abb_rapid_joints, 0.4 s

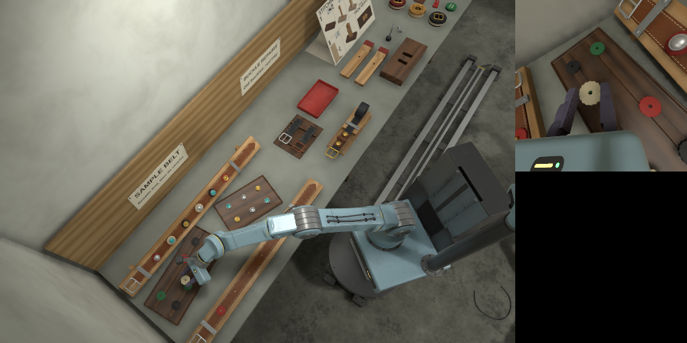R joints 7 60 -2 54 58 26 99, 892 -45 73, 81 23 -54, 27 -96 0, 33. Torso joints 448. Base. Camera 639 283 1419, -9 -44 -89, -96 29 -5
MoveAbsJ [6.6,60.3,-2.1,54.3,57.9,26.2,98.9], vmax, fine, tool0;
g_MoveTo 33.5;
Set_torso [447.7];
Set_base [0.0,0.0,0.0];

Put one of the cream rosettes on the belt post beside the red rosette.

MoveAbsJ [12.9,53.7,11.8,69.7,62.9,24.8,79.4], vmax, fine, tool0;
g_MoveTo 30.0;
